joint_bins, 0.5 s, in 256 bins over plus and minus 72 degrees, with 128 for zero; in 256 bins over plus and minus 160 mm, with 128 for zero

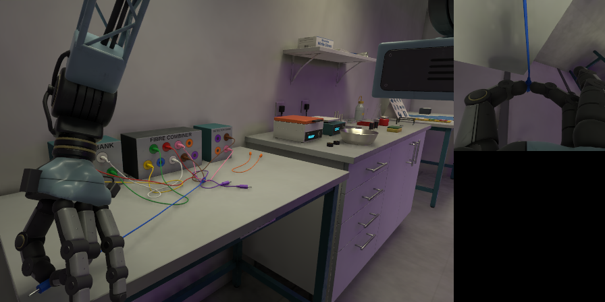R joints -62 64 -22 93 -104 -46 -29, 467 606 55, -25 36 -90, -94 -31 14, 4, tips 0 -17 158, 30 94 176, 0 11 161, -30 95 177. Torso joints 709. Camera 68 702 330, 62 -74 -24, -76 -65 2

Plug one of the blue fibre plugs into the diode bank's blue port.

123 126 131 131 128 131 126 0 128 128 128 128 128 128 128 128 128 128 128 128 128
